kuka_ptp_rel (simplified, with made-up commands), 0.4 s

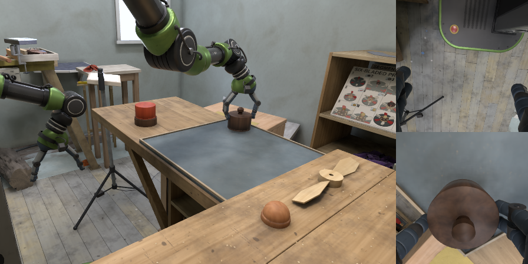R joints -23 38 52 -34 -69 -119, 701 -26 867, 0 0 -100, -85 53 0, 80, tips 0 -48 145, 12 49 147, -12 49 147. L joints 1 -40 109 0 -108 -1, 102 222 699, 0 0 -100, -100 0 0, 126, tips 0 75 145, 12 -74 147, -12 -74 147. Torso joints 653. Base. Camera -68 -714 1196, 59 72 -37, 78 -62 4

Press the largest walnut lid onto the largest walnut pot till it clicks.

R: PTP_REL {A1 -4.15, A2 -3.07, A3 13.48, A4 0.09, A5 -10.94, A6 -2.48}
R: GRIP(64.1)
R: SET_thumb({thumb_x 0.0, thumb_y 6.5, thumb_z -3.4})
R: SET_index({index_x 0.0, index_y -7.7, index_z -2.0})
R: SET_middle({middle_x 0.0, middle_y -6.6, middle_z -2.0})
L: PTP_REL {A1 0.07, A2 -0.01, A3 0.01, A4 -0.04, A5 0.01, A6 -0.07}
